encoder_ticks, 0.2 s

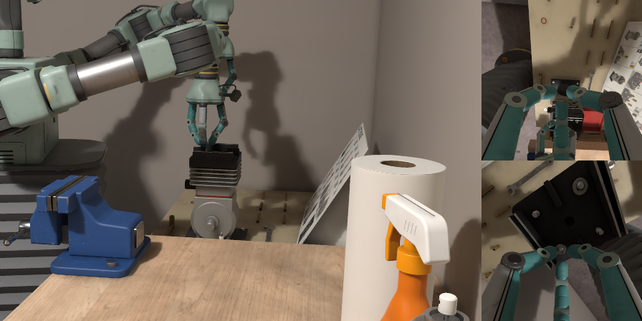R joints 108 4 -91 86 -108 111 31, 459 62 249, 0 0 -100, -96 -26 0, 17, tips 0 -16 146, 16 9 148, -14 8 147. L joints 122 38 -100 86 -111 127 23, 507 234 350, 0 1 -100, 94 33 1, 17, tips 0 16 146, 14 -8 147, -14 -8 147. Torso joints 294. Base. Camera 314 -1334 494, 16 97 -21, 99 -16 3
3279,2092,1011,3032,815,3312,2403,17,0,-16,146,16,9,148,-14,8,147,3442,2475,912,3028,783,3499,2305,17,0,16,146,14,-8,147,-14,-8,147,294,0,0,2048

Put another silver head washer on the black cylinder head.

3349,2083,1021,2975,852,3367,2354,17,0,-17,147,15,9,147,-15,8,147,3442,2476,912,3029,783,3499,2305,16,0,16,146,14,-9,147,-14,-8,147,294,0,0,2048
